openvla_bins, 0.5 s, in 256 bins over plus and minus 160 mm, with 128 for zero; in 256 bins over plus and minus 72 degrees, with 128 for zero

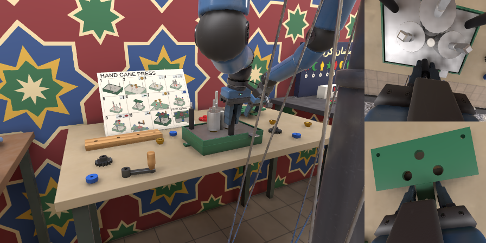R 371 -44 1204, -18 70 69, 92 -13 37, 53. L 178 -4 809, -5 90 43, 92 -13 37, 21. Base. Camera 337, -2 -96 -29

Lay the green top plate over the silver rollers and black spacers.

128 128 128 128 128 128 93 128 128 128 128 128 128 87 128 128 128
